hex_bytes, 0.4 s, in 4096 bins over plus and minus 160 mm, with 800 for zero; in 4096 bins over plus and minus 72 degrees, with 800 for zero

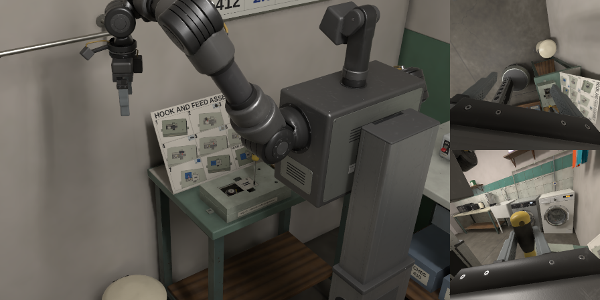R 121 957 1623, -57 6 -82, -82 1 57, 33. L -235 621 1268, 0 100 0, -9 0 100, 110. Base. Camera 1169, 1 52 86, 100 -2 0

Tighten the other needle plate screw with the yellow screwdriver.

8007FE7FD6A07FD81EFEF800800800800800800000800800800
